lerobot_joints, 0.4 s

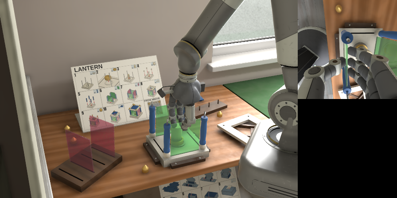R joints 13 8 -2 137 -14 34 26, 418 -109 161, 8 -7 -99, 70 -70 10, 0, tips 0 -15 176, 30 7 178, 0 9 178, -30 10 178. Torso joints 776. Base. Camera 22 922 793, 41 -80 -44, -89 -45 -1
{"j1.pos": 13.2, "j2.pos": 8.2, "j3.pos": -1.8, "j4.pos": 137.5, "j5.pos": -13.6, "j6.pos": 33.7, "j7.pos": 25.8, "grip.pos": 0, "thumb_x.pos": 0.0, "thumb_y.pos": -14.6, "thumb_z.pos": 175.7, "index_x.pos": 30.3, "index_y.pos": 7.4, "index_z.pos": 177.6, "middle_x.pos": 0.0, "middle_y.pos": 8.8, "middle_z.pos": 178.5, "ring_x.pos": -30.3, "ring_y.pos": 10.5, "ring_z.pos": 177.8, "t1.pos": 775.6, "forward.pos": 0.0, "left.pos": 0.0, "turn_left.pos": 0.0}

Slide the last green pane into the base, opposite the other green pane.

{"j1.pos": 13.3, "j2.pos": 8.3, "j3.pos": -1.8, "j4.pos": 137.5, "j5.pos": -13.6, "j6.pos": 33.6, "j7.pos": 25.7, "grip.pos": 14, "thumb_x.pos": 0.0, "thumb_y.pos": -28.8, "thumb_z.pos": 175.7, "index_x.pos": 30.3, "index_y.pos": 24.0, "index_z.pos": 177.6, "middle_x.pos": 0.0, "middle_y.pos": 24.5, "middle_z.pos": 178.5, "ring_x.pos": -30.3, "ring_y.pos": 23.9, "ring_z.pos": 177.8, "t1.pos": 775.6, "forward.pos": 0.0, "left.pos": 0.0, "turn_left.pos": 0.0}
